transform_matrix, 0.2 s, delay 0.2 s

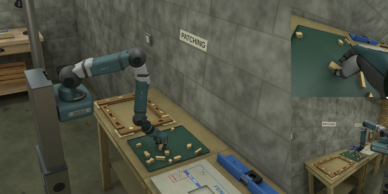R 500 -163 26, 16 18 -97, 75 -66 0, 7, tips 15 30 124, 15 62 125, 7 44 69. Base. Camera -255 -1377 1073, 42 78 -46, 88 -47 0
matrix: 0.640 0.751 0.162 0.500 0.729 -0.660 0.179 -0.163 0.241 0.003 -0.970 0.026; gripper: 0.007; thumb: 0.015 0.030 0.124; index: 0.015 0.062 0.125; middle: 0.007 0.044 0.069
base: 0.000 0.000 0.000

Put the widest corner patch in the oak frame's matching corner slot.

matrix: 0.475 0.879 0.041 0.501 0.877 -0.477 0.062 -0.162 0.074 0.007 -0.997 0.026; gripper: 0.000; thumb: 0.016 0.035 0.123; index: 0.016 0.058 0.124
base: 0.000 0.000 0.001
